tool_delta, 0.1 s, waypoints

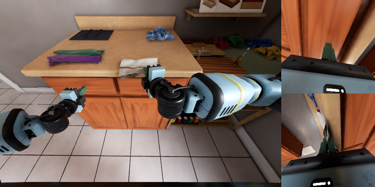R 24 245 350, -27 18 95, 0 98 -18, 4. L -307 364 355, 1 20 98, 0 -98 20, 0. Base. Head 0 49. Camera 1157, 0 75 66, 100 0 0

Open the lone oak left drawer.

R500501501501500500502 L500502512499500500500 B500500500 E501500
